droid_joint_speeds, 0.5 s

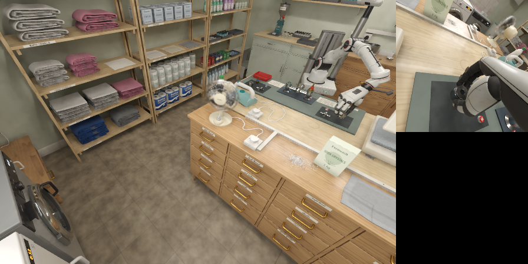R joints -18 41 65 -60 78 61, 792 112 933, -1 0 -100, 62 -79 0, 38, tips 22 36 177, 33 95 178, 9 96 178, -14 61 80, -31 59 72. Torso joints 436. Base. Camera 2167 -426 1662, -69 -29 -66, -40 91 2

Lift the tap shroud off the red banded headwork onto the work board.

[-0.02, 0.13, -0.07, -0.04, 0.03, 0.12, 0.83, 0.000, 0.000, 0.000, 0.000, 0.000, 0.000, 0.000, 0.000, 0.000, 0.000, 0.000, 0.000, 0.000, 0.000, 0.000, 0.000, 0.000, 0.000, 0.000]
